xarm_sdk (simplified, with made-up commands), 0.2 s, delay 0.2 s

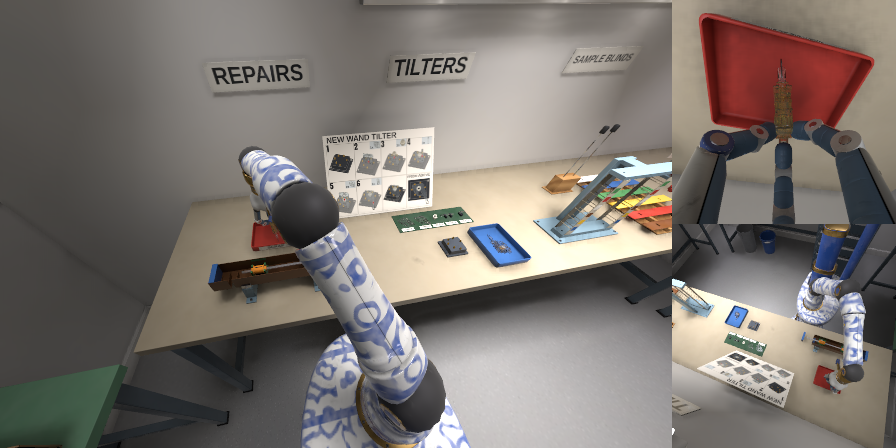R 609 247 918, 20 4 -98, 30 95 10, 14, tips 0 -16 146, 14 7 146, -12 6 145. Base. Head -11 46. Camera 19 135 1460, 68 -14 -72, -20 -98 0
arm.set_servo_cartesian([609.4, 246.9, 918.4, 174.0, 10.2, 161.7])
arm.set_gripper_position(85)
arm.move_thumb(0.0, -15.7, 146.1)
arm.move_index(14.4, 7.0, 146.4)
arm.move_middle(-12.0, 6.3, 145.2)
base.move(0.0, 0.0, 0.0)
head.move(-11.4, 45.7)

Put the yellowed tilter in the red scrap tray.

arm.set_servo_cartesian([617.9, 249.3, 898.5, 174.0, 10.2, 161.7])
arm.set_gripper_position(0)
arm.move_thumb(0.0, -7.6, 142.5)
arm.move_index(6.2, -0.7, 141.2)
arm.move_middle(-6.6, 3.2, 142.2)
